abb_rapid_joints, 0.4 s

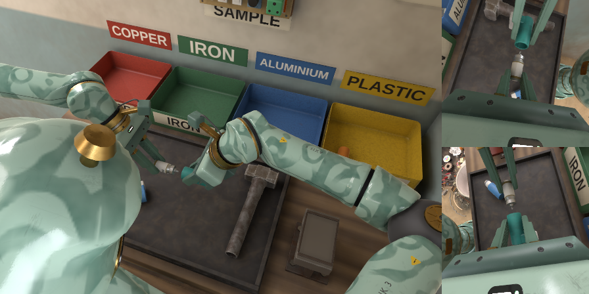R joints 103 25 -92 109 -96 63 -33, 433 54 122, -6 58 -81, 99 11 1, 28. L joints 125 60 -119 128 -84 52 -38, 422 141 119, 8 -57 -82, -99 -15 0, 21. Torso joints 263. Base. Camera 86 -189 711, 58 29 -76, 45 -89 0
T_ROB_R: MoveAbsJ [103.1,25.3,-92.5,108.6,-96.5,62.5,-33.3], vmax, fine, tool0;
T_ROB_R: g_MoveTo 28.3;
T_ROB_L: MoveAbsJ [125.0,60.1,-118.5,127.8,-84.4,51.8,-38.3], vmax, fine, tool0;
T_ROB_L: g_MoveTo 20.8;
Set_torso [263.2];
Set_base [0.0,0.0,0.0];

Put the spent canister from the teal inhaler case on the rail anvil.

T_ROB_R: MoveAbsJ [103.6,27.0,-92.8,107.7,-96.9,63.0,-31.6], vmax, fine, tool0;
T_ROB_R: g_MoveTo 0.3;
T_ROB_L: MoveAbsJ [125.7,55.5,-118.8,128.0,-85.0,48.9,-32.4], vmax, fine, tool0;
T_ROB_L: g_MoveTo 0.0;
Set_base [0.1,0.0,0.0];
